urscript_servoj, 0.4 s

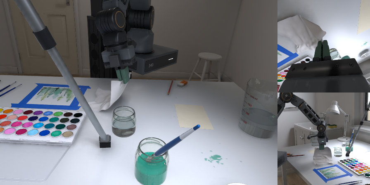R joints 61 28 112 22 42 -15, 305 -352 100, 22 11 -97, 86 44 25, 2. Torso joints 435. Camera 759 -800 358, -59 68 -43, 74 67 5
servoj([1.0733, 0.4967, 1.9479, 0.3865, 0.7290, -0.2658])
rq_move(250)
set_torso([0.435])

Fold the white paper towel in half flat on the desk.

servoj([1.1953, 0.5394, 1.9392, 0.6320, 0.8186, -0.5683])
rq_move(246)
